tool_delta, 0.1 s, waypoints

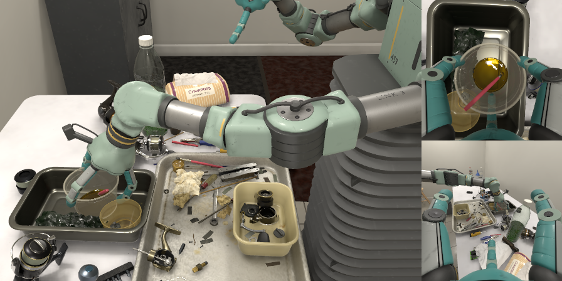R 62 317 992, -43 7 -90, -81 41 42, 142, tips 0 -82 147, 71 41 147, -71 41 147. L -248 571 623, -50 87 2, -43 -26 86, 104, tips 0 58 146, 52 -30 146, -52 -30 146. Camera 625, 0 59 81, 100 0 0

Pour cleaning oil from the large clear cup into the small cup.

R500499501500500500500 L500499499500500500487t500503501i494504501m506504501
